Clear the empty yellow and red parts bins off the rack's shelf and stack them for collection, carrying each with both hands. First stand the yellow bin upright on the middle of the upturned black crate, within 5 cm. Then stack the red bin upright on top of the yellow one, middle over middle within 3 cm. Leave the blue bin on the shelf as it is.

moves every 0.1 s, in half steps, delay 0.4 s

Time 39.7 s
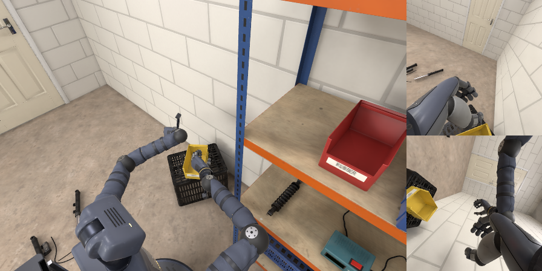C544 R484731444536536586409494541035t515521624i521572626m504572625r487573621l472574610e527696326 L439733506519561577598493481036t515478624i521428626m504428626r487427621l472426610e385724434

R500454500e500456500 L500456500e502456500
R500454500e500454500 L500454498e500456500
R500456500e500456500 L500456498e500456500
R500458500e500458500 L500456500e500456500
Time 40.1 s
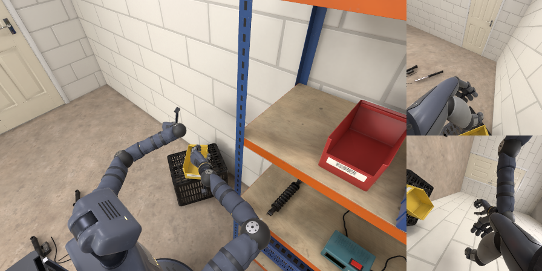C544 R484721444536536586409494541035t515521624i521572626m504572625r487573621l472574610e527687326 L439723506519561577598493481036t515478624i521428626m504428626r487427621l472426610e385714434

R500456500e500458500 L500456500e502456500
R500458500e500458500 L500458500e500456500
R500464500e500464500 L500464500e500458500
R500474500e502474500 L500472500e500466500
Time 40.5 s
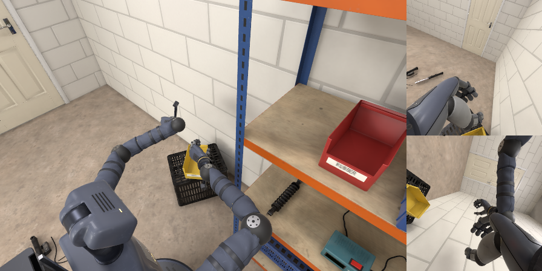C544 R484712444536536586409494541035t515521624i521572626m504572625r487573621l472574610e527677326 L439714506519561577598493481036t515478624i521428626m504428626r487427621l472426610e385704434

R500482500e500484500 L500484500e498480498
L500494500
hold
hold
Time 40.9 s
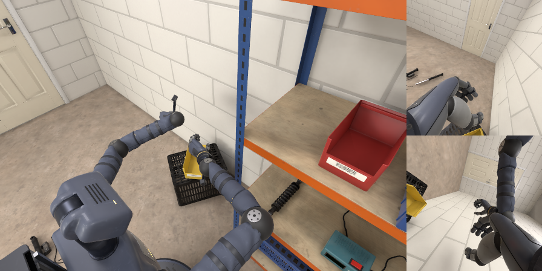C544 R484703444536536586409494541035t515521624i521572626m504572625r487573621l472574610e527668326 L439705506519561577598492481036t515478624i521428626m504428626r487427621l472426610e385695434

hold
R500494496 L500494498500502502500
R501480488496506504500 L506478497501508506500
R502460480493514511500 L516460495501514510500
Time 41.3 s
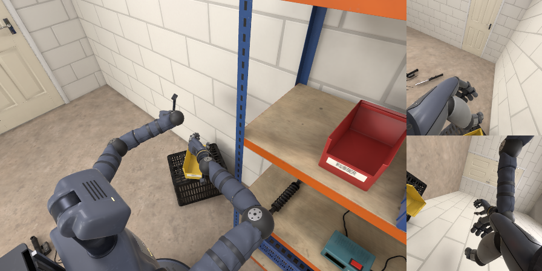C544 R484702444536536586409494541035t515521624i521572626m504572625r487573621l472574610e527667326 L439704506519561577598493481036t515478624i521428626m504428626r487427621l472426610e384693434

R503444468491522515500 L523444488503522516500
R506436457490526517500 L529436483504528520500
R510434451488528517500 L530434479504530520500
R515436448488528517500 L530436475506532520500
R517442448490528517500 L529440471506532520500e488472503
